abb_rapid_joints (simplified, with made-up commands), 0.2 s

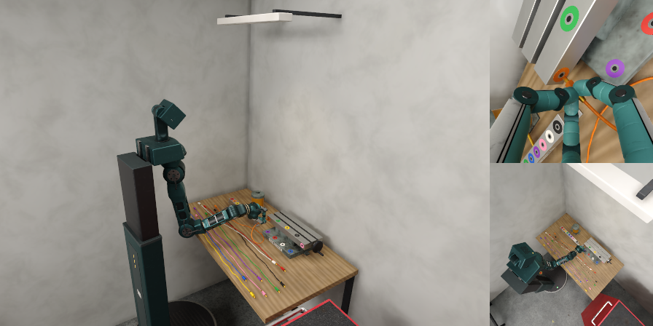R joints 31 2 113 -137 37 -39, 550 -181 945, 71 -10 -70, -69 7 -72, 0, tips 0 1 144, 10 6 150, -9 5 150. Torso joints 684. Base. Camera -559 -1319 1940, 59 71 -37, 77 -64 2
MoveAbsJ [30.9,1.9,112.5,-137.5,36.9,-39.0], v10, fine, tool0;
g_MoveTo 0.0;
Set_thumb [0.0,0.8,144.1];
Set_index [9.7,5.6,149.7];
Set_middle [-9.4,5.4,149.7];
Set_torso [683.8];
Set_base [0.0,0.0,0.0];

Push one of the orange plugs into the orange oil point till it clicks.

MoveAbsJ [30.4,3.0,111.2,-137.9,36.4,-38.6], v40, fine, tool0;
g_MoveTo 40.4;
Set_thumb [0.0,20.5,127.2];
Set_index [-28.3,-15.4,109.7];
Set_middle [27.9,-16.2,109.6];
